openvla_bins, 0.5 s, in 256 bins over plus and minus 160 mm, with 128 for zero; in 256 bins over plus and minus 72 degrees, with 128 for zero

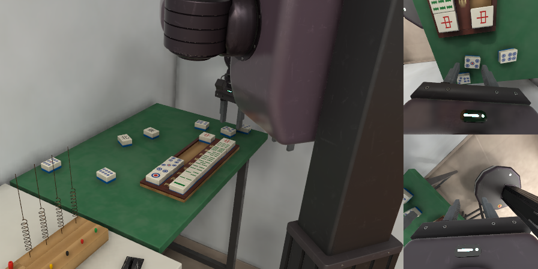R 229 21 1141, -7 89 44, 52 41 -75, 52. L 92 -41 1274, -7 89 44, -76 -33 55, 52. Base. Camera 568, 6 -89 -44

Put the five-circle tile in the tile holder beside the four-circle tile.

128 128 128 128 128 128 120 122 139 133 128 127 128 120 128 128 128
